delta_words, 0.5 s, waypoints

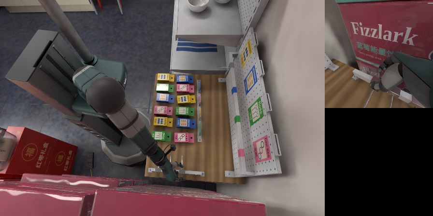R 31 891 51, 61 79 10, 3 10 -99, 20, tips 15 22 124, 15 72 126, 7 43 74. Base. Camera 981, -7 91 41, 100 7 0

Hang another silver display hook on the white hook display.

R left 1 down 33 tipaway 0 close 12t500508500i500490500m500500500
